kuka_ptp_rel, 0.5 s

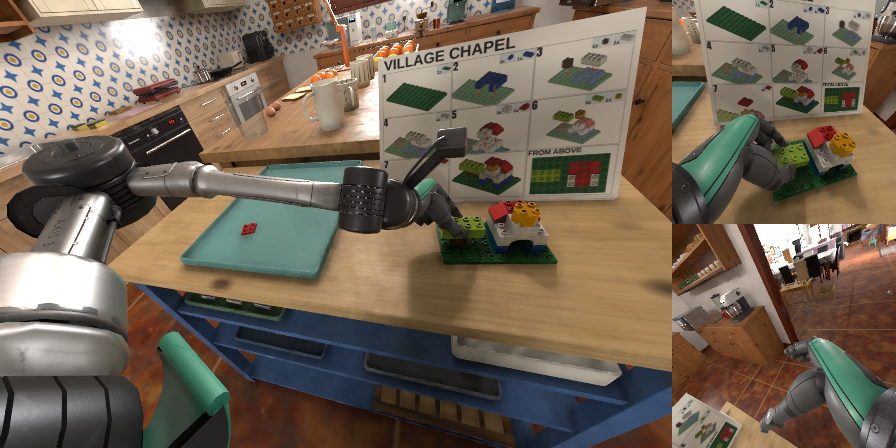R joints 44 109 31 119 -89 82 -65, 467 -318 424, 72 43 -54, 50 -86 -1, 96, tips 15 -12 123, 21 106 124, 4 106 125, -13 107 122, -28 104 102. L joints 130 66 -117 134 -141 55 -49, 555 123 49, 32 -57 -76, -88 -48 0, 14, tips 14 -27 124, 16 -68 125, 6 -45 63, -10 -43 56, -22 -42 51. Torso joints 109. Base. Head 38 25. Camera 212 57 345, 54 56 -63, 58 -79 -19

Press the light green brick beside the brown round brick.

R: PTP_REL {A1 -0.13, A2 0.09, A3 0.00, A4 -0.07, A5 0.00, A6 -0.12, A7 0.01}
L: PTP_REL {A1 -0.44, A2 -0.37, A3 0.03, A4 -0.64, A5 -0.26, A6 -0.35, A7 0.06}
L: GRIP(0.0)
